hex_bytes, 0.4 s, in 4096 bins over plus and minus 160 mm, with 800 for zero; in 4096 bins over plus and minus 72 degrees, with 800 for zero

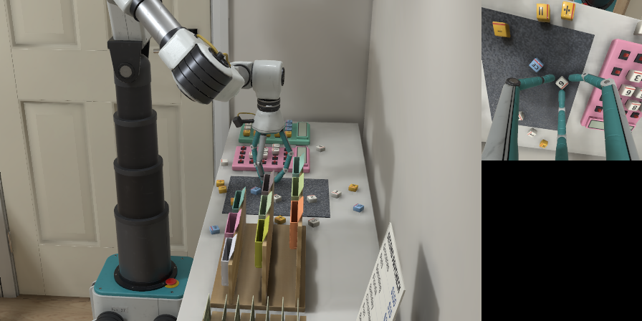R 70 835 1726, 0 100 0, 40 0 92, 34, tips 0 -23 200, 20 12 199, -20 12 199. Base. Camera 853, 0 41 91, 100 0 0

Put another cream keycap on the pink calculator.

800800800800800800E088008658007AB7D57F784B7CD801800800800
